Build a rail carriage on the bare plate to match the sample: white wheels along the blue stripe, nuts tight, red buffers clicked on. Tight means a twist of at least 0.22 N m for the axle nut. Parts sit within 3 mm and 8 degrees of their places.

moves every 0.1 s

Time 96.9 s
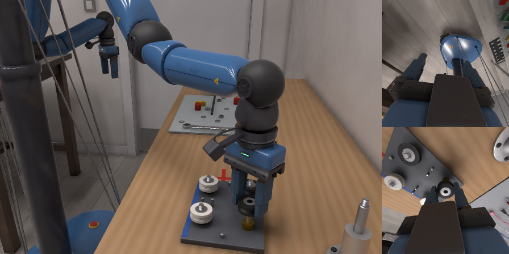C522 R528589379500600500569501428041e478523441 L410584613500600500559500419094e356544558

R500503500
R500503500
hold
hold
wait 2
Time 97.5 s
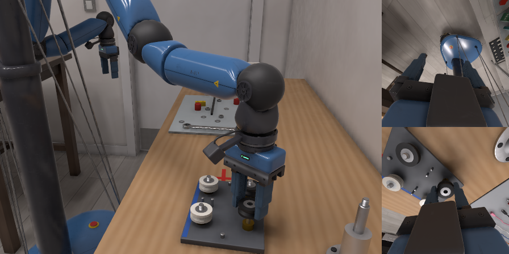C522 R528590379500600500569501428041e478523441 L410584613500600500559500419094e356544558

hold
R500499501
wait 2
R499505501
R499511501
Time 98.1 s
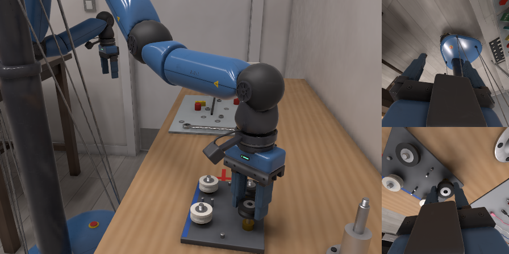C522 R528590379500600500569500428041e478523441 L410584613500600500559500419094e356544558

R500514501
R500514501
R500512501
hold
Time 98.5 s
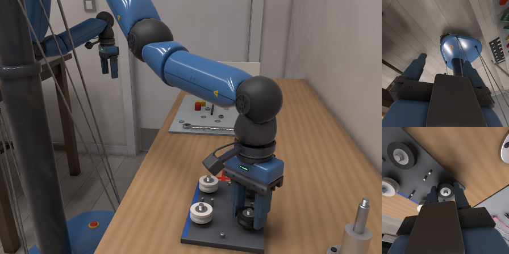C522 R528595379500600500569500428041e479522440 L410584613500600500559500419094e356544558

hold
hold
hold
hold
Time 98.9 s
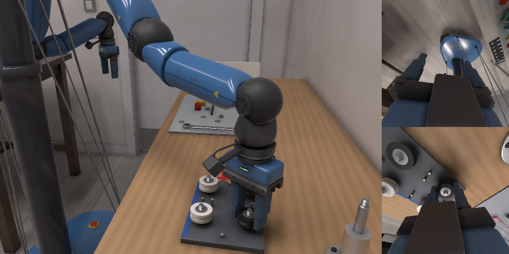C522 R528595379500600500569500428041e479522440 L410584613500600500559500419094e356544558

R499500501500500500512
hold
hold
hold
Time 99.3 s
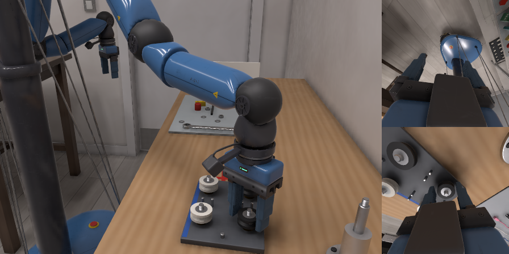C522 R528596380500600500569500428053e479522441 L410584613500600500559500419094e356544558

hold
hold
hold
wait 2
R500486500500500500476
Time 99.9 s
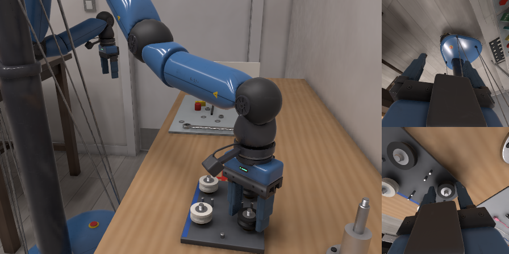C522 R528596379500600500569500428053e479522441 L410584613500600500559500419094e356544558

R501473502
R501475516
R501484533
R502492549
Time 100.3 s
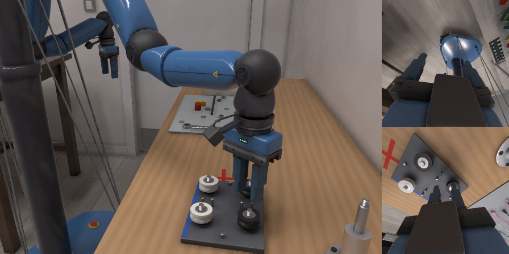C522 R528586386500600500569500428029e476528447 L410584613500600500559500419094e356544558

R502497561
R502500566
R502501566
R502501566501500500500
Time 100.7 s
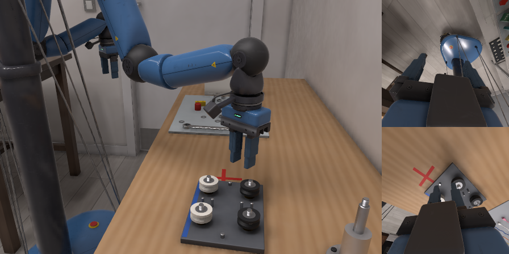C522 R530585418500600499569499428029e469540465 L410584614500600500559500419094e356544558

R502501566
R502501566
R503501566
R503501567
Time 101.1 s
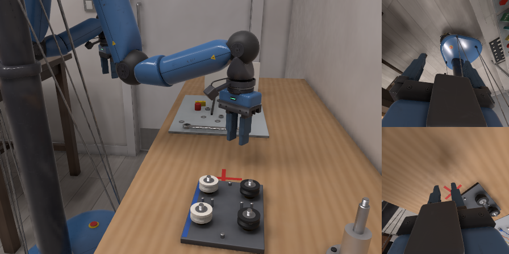C522 R530585443500600499569499428029e461545479 L410584613500600500559500419094e356544558

R503500567
R502500567
R502501566
R502501566
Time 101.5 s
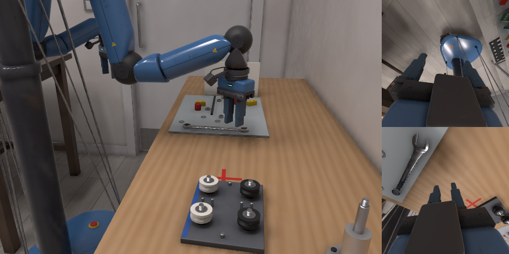C522 R531585473500600499569499428029e456547487 L410584613500600500559500419094e356544558

R502500566
R503500566
R503501566
R503501566
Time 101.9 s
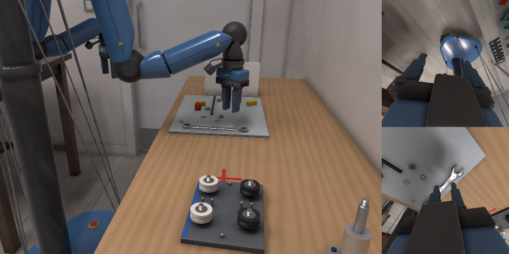C522 R532585505500600499569499428029e456547493 L410584613500600500559500419094e356544558

R503500566
R503500566
R503501566
R502504562
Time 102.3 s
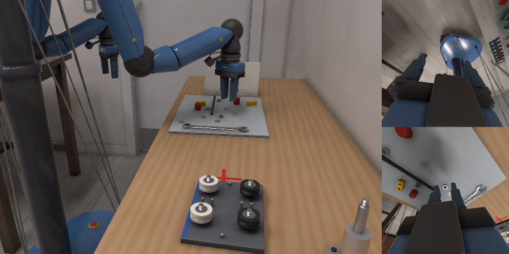C522 R534585534500600499569500428029e462545501 L410584613500600500559500419094e356544558

R502507554
R501511539
R501514524
R500512512
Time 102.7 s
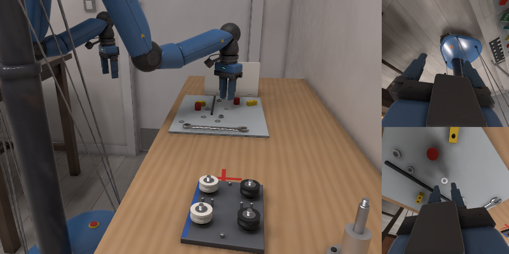C522 R534590549500600500569500428029e466543508 L410584614500600500559500419094e356544558

R500508504
R500504501
hold
hold
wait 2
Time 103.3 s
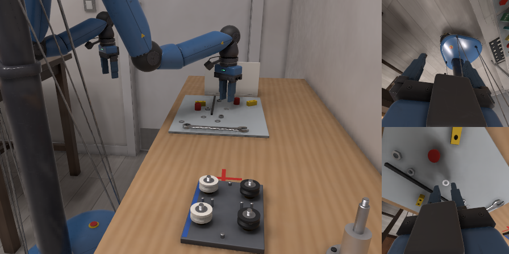C522 R534592550500600500569500428029e466542508 L410584614500600500559500419094e356544558

R500505500
R499511500
R499516500
R500518500
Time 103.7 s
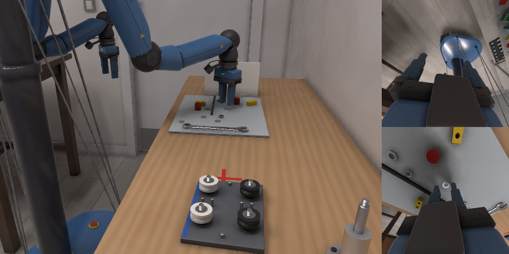C522 R534595550500600500569500428029e466543508 L410584613500600500559500419094e356544558

R500514500
R500508500
hold
R500501499
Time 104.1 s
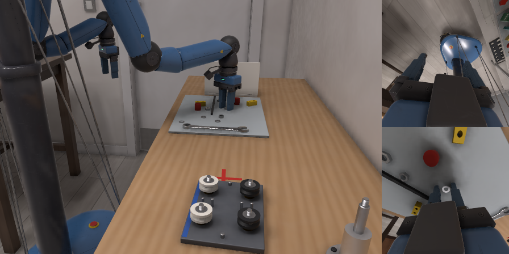C522 R534600550500600500569500428029e466543508 L410584614500600500559500419094e356544558

R500501499500500500497
hold
hold
hold
R499501500500500500497
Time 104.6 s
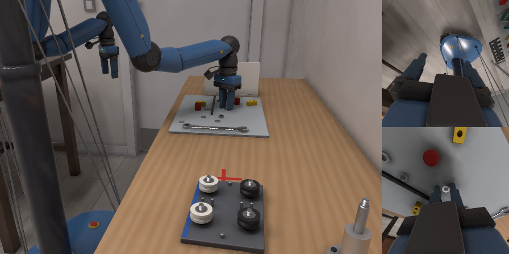C522 R534600550500600500569500428025e466543507 L410584614500600500559500419094e356544558

R500501500500500500497
hold
R500501500500500500497
hold
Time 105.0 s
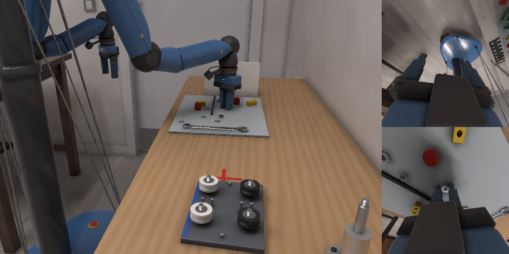C522 R534600550500600500569500428020e466543507 L410584613500600500559500419094e356544558

R500501500500500500497
hold
R500501500500500500497
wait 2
R500497500
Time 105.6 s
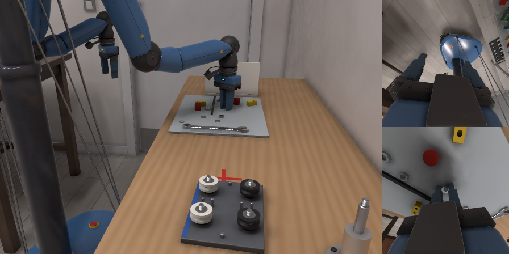C522 R534600550500600500569500428019e466543508 L410584613500600500559500419094e356544558

R500491500
R500483500
R500477498
R499473488
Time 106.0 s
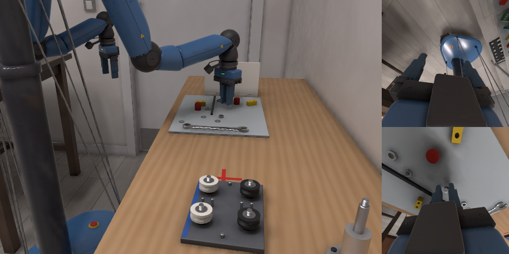C522 R534594549500600500569500428019e466543507 L410584614500600500559500419094e356544558

R499473476
R498482462
R498492451
R498498446
